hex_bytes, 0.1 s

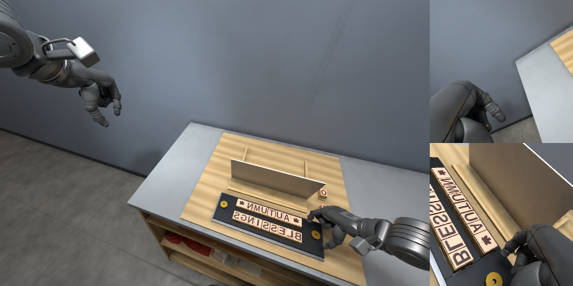R 316 562 212, -19 98 -4, -22 0 98, 40, tips 15 9 125, 15 84 125, 6 44 74, -10 40 66, -21 39 59. L -247 231 348, -4 100 1, -16 0 -99, 18, tips 15 -24 124, 16 -71 126, 7 -44 74, -10 -40 66, -21 -39 60. Base. Head 7 42. Camera 1487, 0 67 74, 100 0 0

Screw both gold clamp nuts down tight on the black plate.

8067FC80081575C6FBBC28008008008007D280280080080080080080080080080093A7FD7F88067DD79ACB5800800800800800800800800800800800800800800800800800800800800
